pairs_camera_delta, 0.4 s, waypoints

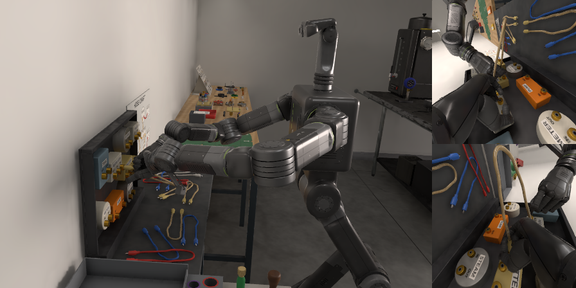R -280 118 1358, -75 63 22, -4 29 -95, 0, tips 18 40 105, 19 50 108, 6 45 63, -10 43 55, -22 42 50. L -267 108 1210, -88 41 25, -19 18 -96, 13, tips 18 -27 106, 17 -67 108, 6 -44 74, -10 -40 66, -21 -39 59. Base. Camera 1513, 4 -95 -29

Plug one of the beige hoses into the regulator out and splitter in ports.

R: position x=+32 y=+20 z=+6 rotation rx=-4.0 ry=+7.9 rz=-6.4 thumb thumb_x=+2 thumb_y=+12 thumb_z=-8 index index_x=+3 index_y=-13 index_z=-10 middle middle_x=+0 middle_y=-1 middle_z=+0 ring ring_x=+0 ring_y=-1 ring_z=+1 little little_x=+0 little_y=+0 little_z=+0 | L: position x=+0 y=+0 z=+0 grip=+1 thumb thumb_x=+0 thumb_y=+0 thumb_z=+0 index index_x=+0 index_y=+0 index_z=+0 middle middle_x=+0 middle_y=+0 middle_z=+0 ring ring_x=+0 ring_y=+0 ring_z=+0 little little_x=+0 little_y=+0 little_z=-1 | base forward=+0 left=+0 turn_left=+0.0
